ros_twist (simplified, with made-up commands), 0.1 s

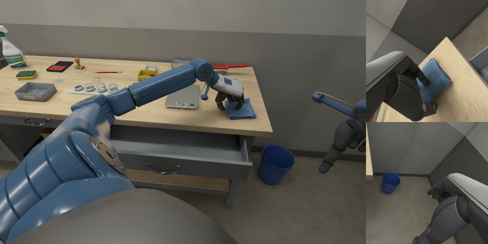R 699 83 1038, 0 0 -100, 100 0 0, 136, tips 21 -16 175, 30 148 177, 6 149 178, -18 150 173, -40 147 146. L 764 536 906, 27 11 -96, -76 64 -14, 27, tips 20 -34 176, 22 -101 178, 9 -62 105, -14 -57 93, -31 -56 84. Camera 108 69 1498, 46 59 -67, 79 -62 0

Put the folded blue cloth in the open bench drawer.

right_twist: {linear: {x: 0.000, y: 0.000, z: 0.000}, angular: {x: 0.00, y: 0.00, z: 0.00}}
right_gripper: {position: 0.136}
right_thumb: {thumb_x: 0.000, thumb_y: 0.000, thumb_z: 0.000}
right_index: {index_x: 0.000, index_y: 0.000, index_z: 0.000}
right_middle: {middle_x: 0.000, middle_y: 0.000, middle_z: 0.000}
right_ring: {ring_x: 0.000, ring_y: 0.000, ring_z: 0.000}
right_little: {little_x: 0.000, little_y: 0.000, little_z: 0.000}
left_twist: {linear: {x: 0.004, y: 0.003, z: -0.010}, angular: {x: 0.00, y: 0.00, z: 0.00}}
left_gripper: {position: 0.020}
left_thumb: {thumb_x: 0.000, thumb_y: 0.000, thumb_z: 0.000}
left_index: {index_x: 0.000, index_y: 0.000, index_z: 0.000}
left_middle: {middle_x: 0.000, middle_y: 0.000, middle_z: 0.000}
left_ring: {ring_x: 0.000, ring_y: 0.000, ring_z: 0.000}
left_little: {little_x: 0.000, little_y: 0.000, little_z: 0.000}
